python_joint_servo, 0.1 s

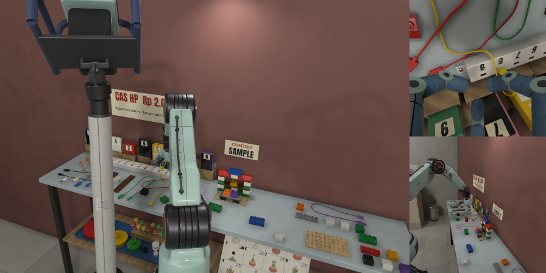R joints -19 37 89 0 20 -19, 619 225 95, 42 18 -89, 70 57 44, 27, tips 0 -22 132, 18 10 133, -19 11 133. Torso joints 282. Base. Camera -654 -125 829, 91 12 -39, 14 -99 4
arm.servo_j([-0.328, 0.653, 1.546, -0.006, 0.349, -0.333])
arm.gripper.move(0.027)
arm.move_thumb(0.000, -0.022, 0.132)
arm.move_index(0.018, 0.010, 0.133)
arm.move_middle(-0.019, 0.011, 0.133)
torso.move(0.282)
base.move(0.000, 0.000, 0.000)

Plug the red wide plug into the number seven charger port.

arm.servo_j([-0.276, 0.655, 1.520, 0.225, 0.446, -0.788])
arm.move_thumb(0.000, -0.021, 0.132)
arm.move_index(0.019, 0.010, 0.133)
